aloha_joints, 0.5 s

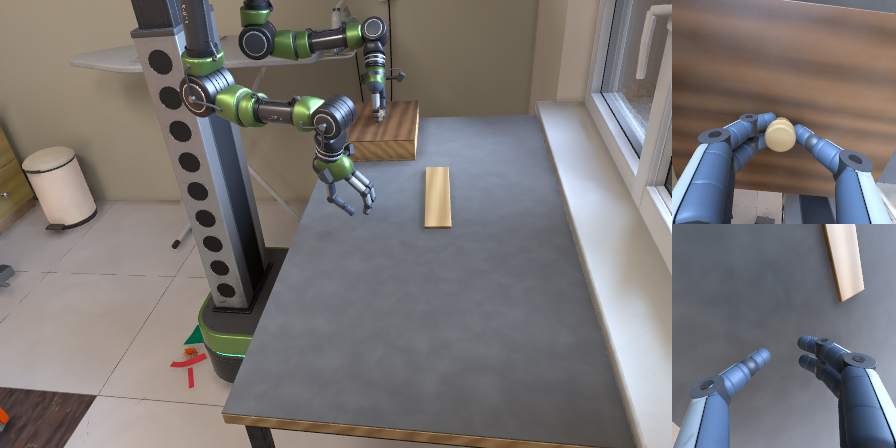R joints 20 -14 107 4 -110 -6, 377 -302 62, 40 0 -92, 88 -26 39, 30, tips 0 -24 145, 12 23 147, -12 23 147. L joints 6 -15 110 39 -95 90, 363 182 82, 0 2 -100, 4 -100 -2, 15, tips 0 16 144, 12 -17 146, -12 -15 145. Torso joints 668. Base. Camera 601 -1345 729, -22 81 -55, 98 19 -11
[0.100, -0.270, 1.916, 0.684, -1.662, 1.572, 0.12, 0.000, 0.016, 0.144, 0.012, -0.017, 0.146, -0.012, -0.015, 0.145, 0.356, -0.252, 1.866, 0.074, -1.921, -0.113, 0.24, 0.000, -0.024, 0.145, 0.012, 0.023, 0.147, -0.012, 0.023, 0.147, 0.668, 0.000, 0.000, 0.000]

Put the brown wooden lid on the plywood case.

[0.099, -0.272, 1.919, 0.682, -1.665, 1.575, 0.44, 0.000, 0.040, 0.145, 0.012, -0.038, 0.146, -0.012, -0.039, 0.146, 0.355, -0.252, 1.867, 0.074, -1.922, -0.112, 0.24, 0.000, -0.024, 0.145, 0.012, 0.023, 0.147, -0.012, 0.024, 0.147, 0.667, 0.000, 0.000, 0.000]
